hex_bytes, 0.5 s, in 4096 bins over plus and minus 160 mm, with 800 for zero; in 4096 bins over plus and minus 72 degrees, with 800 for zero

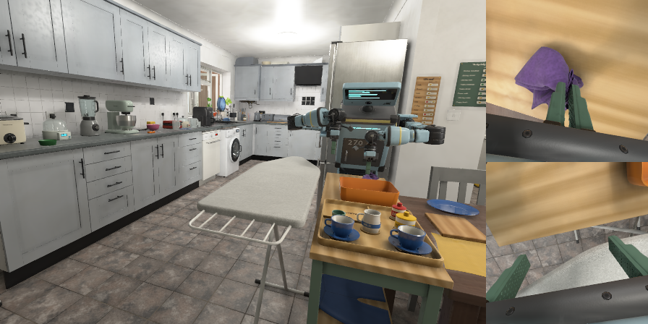R 532 225 1468, 1 100 0, -35 0 -94, 110. L 734 342 1441, -5 99 -16, 34 16 93, 7. Base. Camera 1207, 1 20 98, 100 -3 0

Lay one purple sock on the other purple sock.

80080080080080080000F7FA8257FD800800800EF5800800800
